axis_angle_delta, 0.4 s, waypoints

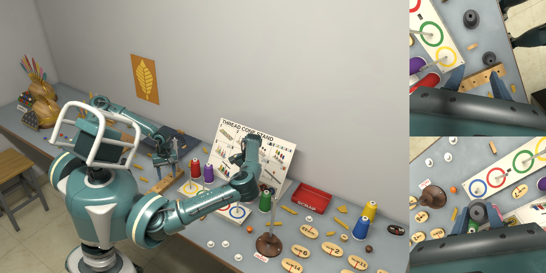R 522 -289 191, -16 4 -99, 29 96 -1, 36. L 396 50 153, -6 -8 -100, -78 63 -1, 55. Base. Camera -440 -798 1204, 65 49 -58, 59 -81 -2

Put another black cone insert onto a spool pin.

right position: 0.0 0.0 0.0; gripper: 0.1
left position: -3.4 1.9 -4.5; rotation: -0.42 0.20 0.88 28.5
